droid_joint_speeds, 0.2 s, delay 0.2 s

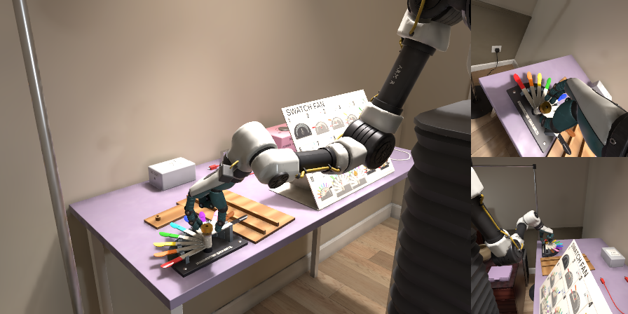R joints 9 14 90 -17 -80 59, 451 -408 74, -1 0 -100, 52 -86 -1, 34, tips 15 22 124, 24 72 126, 7 71 125, -10 40 65, -21 39 59. Torso joints 444. Base. Camera 858 232 508, -57 -75 -34, -79 61 -1

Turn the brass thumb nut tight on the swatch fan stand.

[-0.19, 0.68, 0.11, 1.73, 0.57, -1.87, 0.64, 0.000, 0.000, 0.000, 0.000, 0.000, 0.000, 0.000, 0.000, 0.000, 0.000, 0.000, 0.000, 0.000, 0.000, 0.000, 0.000, 0.000, 0.000, 0.00]
